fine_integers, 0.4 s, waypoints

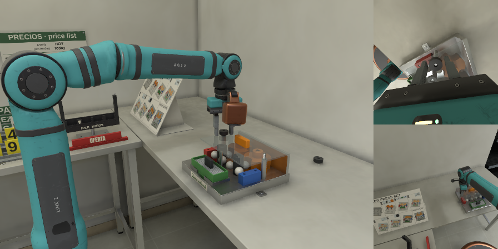R 538 263 112, 0 0 -100, 99 10 0, 42. Camera 341 -631 446, 7 95 -32, 100 -9 -3
53814,26302,11176,-21035,-23315,83,4178

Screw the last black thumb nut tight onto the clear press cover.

57017,25636,15034,-19871,-24330,69,4178
